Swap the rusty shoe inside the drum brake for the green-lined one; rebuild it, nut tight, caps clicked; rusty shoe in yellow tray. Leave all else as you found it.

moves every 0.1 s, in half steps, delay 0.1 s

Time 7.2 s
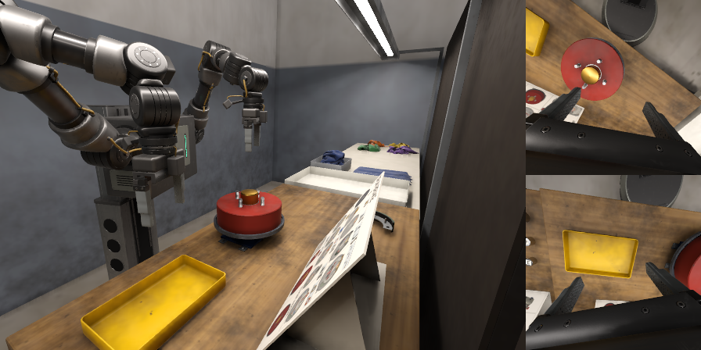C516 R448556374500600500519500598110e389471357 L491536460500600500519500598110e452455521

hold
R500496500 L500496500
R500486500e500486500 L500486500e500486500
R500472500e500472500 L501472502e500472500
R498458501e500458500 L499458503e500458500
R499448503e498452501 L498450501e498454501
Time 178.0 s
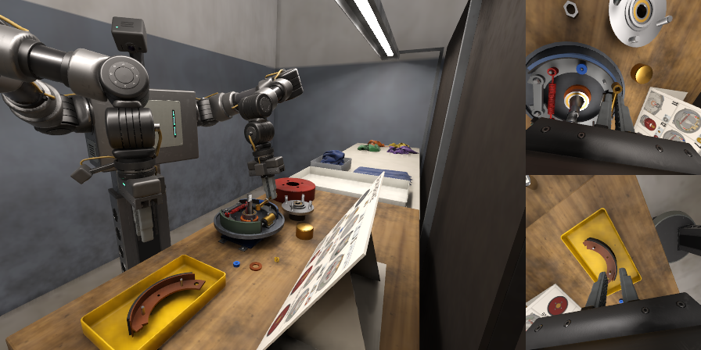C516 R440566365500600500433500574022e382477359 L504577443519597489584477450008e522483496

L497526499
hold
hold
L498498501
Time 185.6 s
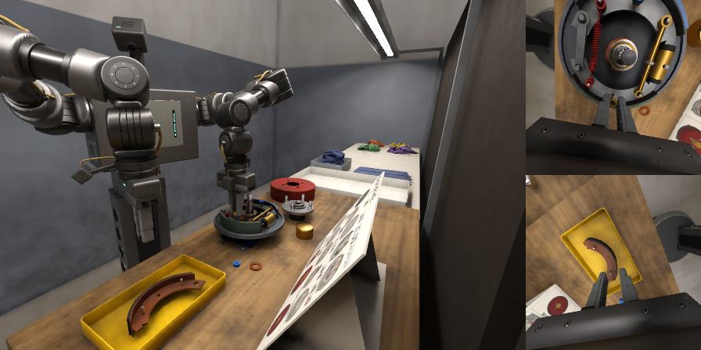C516 R440566365500600500433500574022e382477359 L480581427500600500586500448013e509485474

hold
L501500502503500501500
L502500506505500504500
L503500508505500504500
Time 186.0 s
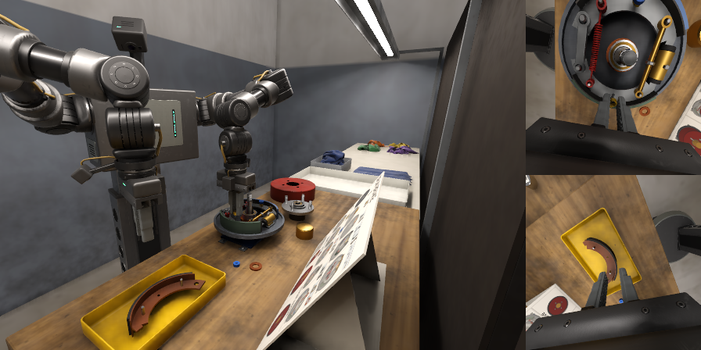C516 R440566365500600500433500574022e382477359 L480581427499600501586502448013e509485474

L502502506504500502500
L500510504
L499518503501500502500
L500520500
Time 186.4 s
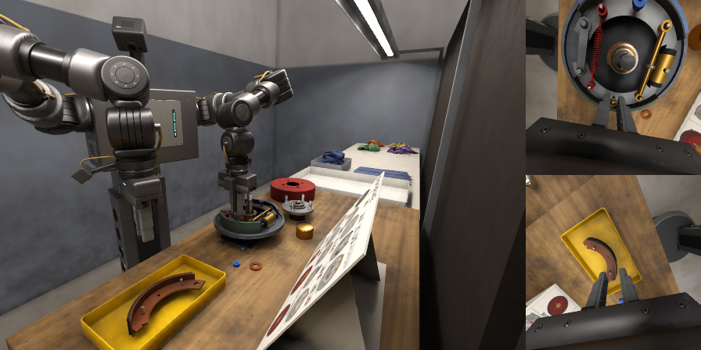C516 R440566365500600500433500574022e382477359 L480582428498600503585504448013e510487474

L500520500
L500522500
hold
hold
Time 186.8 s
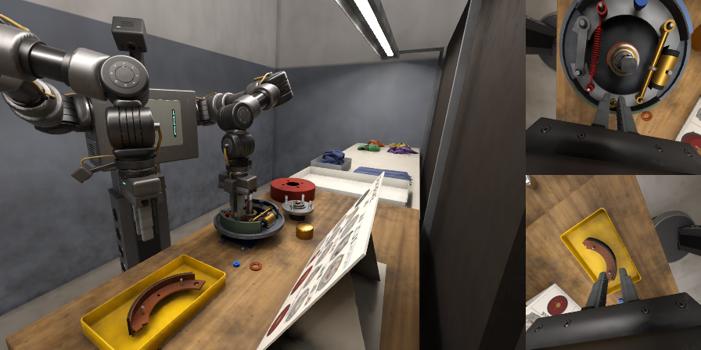C516 R440566365500600500433500574022e382477359 L480583429497600503586504448013e510488474

hold
L498498497
L500484496
L500472496
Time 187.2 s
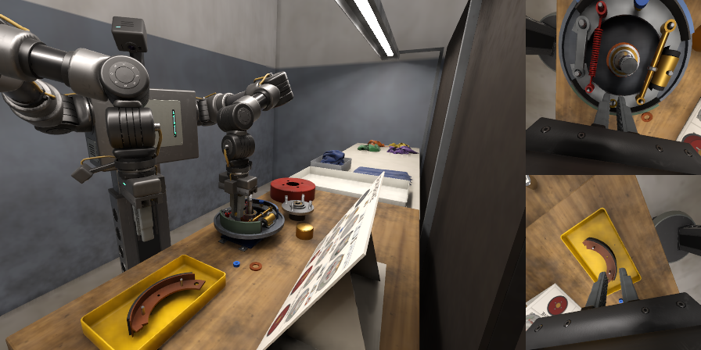C516 R440566365500600500433500574022e382477359 L480582428497600503586504448013e510487474

L499470498
L498480501
hold
hold
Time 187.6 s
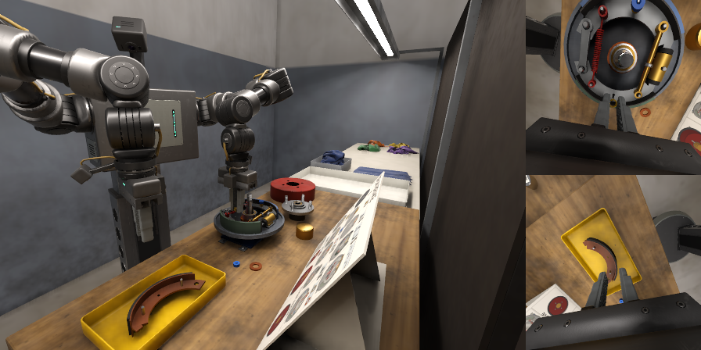C516 R440566365500600500433500574022e382477359 L480578428497600503586504448013e509484475

hold
hold
hold
L498504501
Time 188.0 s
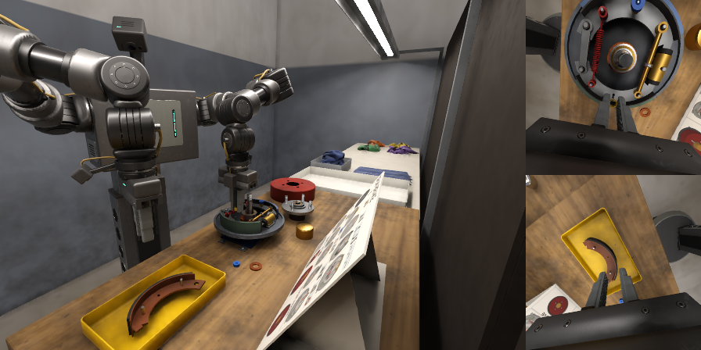C516 R440566365500600500433500574022e382477359 L480578428497600503586504448013e509484475

L500512500
L500518500
L500522500
L500522500
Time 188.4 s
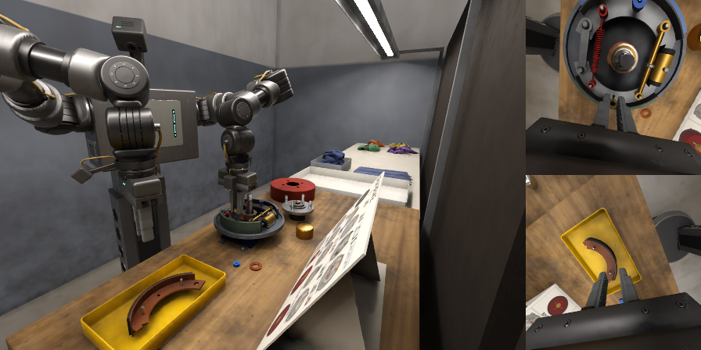C516 R440566365500600500433500574022e382477359 L480581428497600503586504448013e510487474

L500518500
L501514502
L501510502
hold
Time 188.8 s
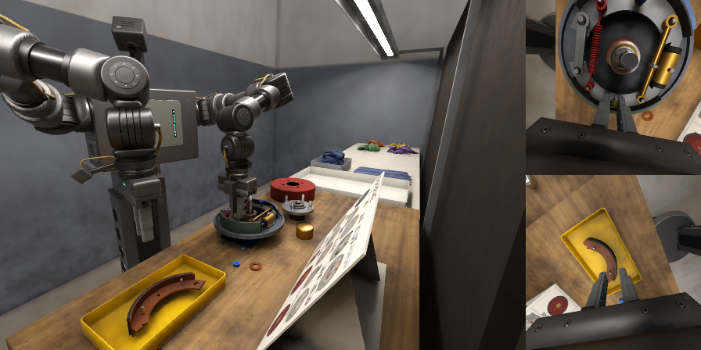C516 R440566365500600500433500574022e382477359 L480584428497600503585504448013e510489474

hold
hold
R491498494 L502502503502500499510
R481498486 L502498503502500499509
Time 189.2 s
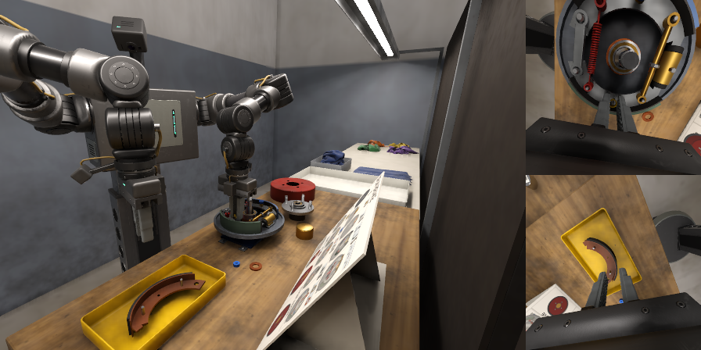C516 R439566364500600500433500574022e382477358 L480584427497600503585504448013e510489474

R478500481 L500480504e494476502
R480500484 L502458499500502500500
L503450475500512500500
L507460448499526498506
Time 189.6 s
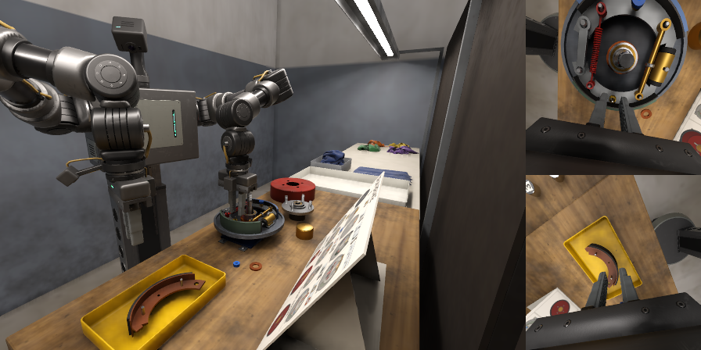C516 R436565361500600500433500574022e378477357 L481577425498600503583504444022e508484474

R499500498 L510494420498540497500
L512528404496548498500
R501502497 L512552400497550499500
L512560404494548499500
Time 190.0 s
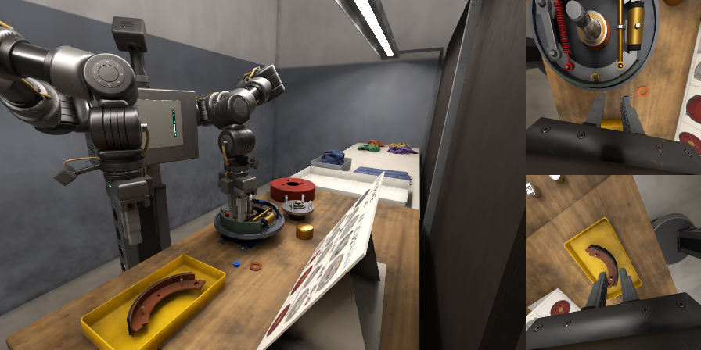C516 R436566361500600500433500574022e378477357 L483581409499600502564502423028e498486462

L509572430494536499500
L506578458496522498500
L503570482
L500552493
